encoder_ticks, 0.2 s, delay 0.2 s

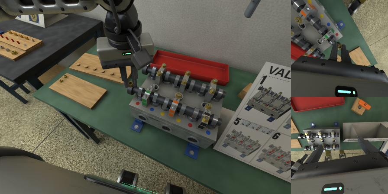R joints 129 33 -109 82 -59 98 -134, 468 -178 359, 0 0 -100, 0 -100 0, 110. L joints 96 41 -85 124 -81 95 110, 341 121 208, 1 0 -100, -45 89 0, 12. Torso joints 386. Base. Head 14 53. Camera 112 18 470, 58 15 -80, 25 -97 0
3512,2423,806,2979,1376,3163,518,110,3145,2514,1081,3454,1124,3131,3296,12,386,0,0,2048,2213,2655

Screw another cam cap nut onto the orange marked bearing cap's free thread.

3512,2424,806,2979,1376,3163,518,110,3175,2291,1081,3361,1148,3117,3519,0,386,0,0,2048,2212,2655
